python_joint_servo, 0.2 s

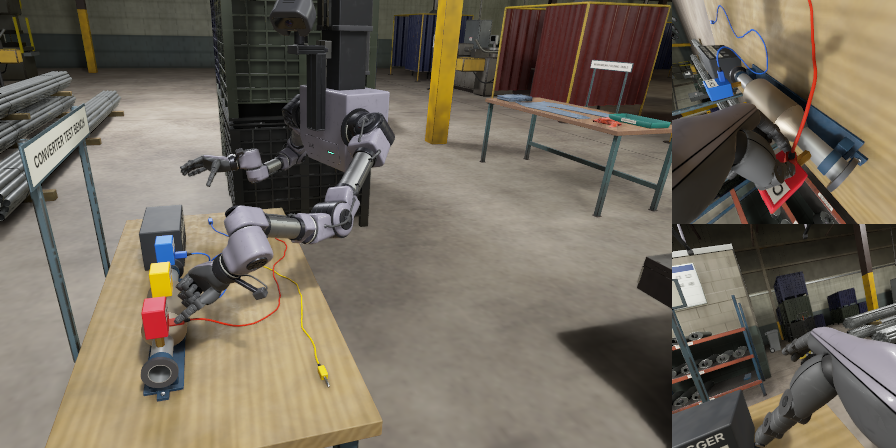R joints -38 43 136 -44 -44 135, 412 -346 198, 83 31 -47, 50 -78 37, 96, tips 15 -12 123, 26 105 124, 5 106 125, -16 106 122, -40 102 103. L joints 51 27 58 57 -82 -140, 720 432 142, 84 4 -55, 20 91 38, 2, tips 14 -34 124, 21 -57 126, 5 -45 63, -12 -43 56, -28 -40 51. Torso joints 440. Base. Camera 921 1277 708, -53 -75 -39, -82 57 2
right.servo_j([-0.656, 0.755, 2.378, -0.775, -0.760, 2.355])
right.gripper.move(0.096)
right.move_thumb(0.015, -0.012, 0.123)
right.move_index(0.026, 0.105, 0.124)
right.move_middle(0.005, 0.106, 0.125)
right.move_ring(-0.016, 0.106, 0.122)
right.move_little(-0.040, 0.102, 0.103)
left.servo_j([0.889, 0.464, 1.014, 0.998, -1.435, -2.451])
left.gripper.move(0.002)
left.move_thumb(0.014, -0.034, 0.124)
left.move_index(0.021, -0.057, 0.126)
left.move_middle(0.005, -0.045, 0.063)
left.move_ring(-0.012, -0.043, 0.056)
left.move_little(-0.028, -0.040, 0.051)
torso.move(0.440)
base.move(0.000, 0.000, 0.000)

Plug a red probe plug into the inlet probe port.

right.servo_j([-0.654, 0.752, 2.378, -0.773, -0.759, 2.351])
left.servo_j([0.889, 0.464, 1.016, 0.996, -1.437, -2.449])
left.move_thumb(0.014, -0.033, 0.124)
left.move_index(0.021, -0.058, 0.126)
left.move_little(-0.027, -0.040, 0.051)
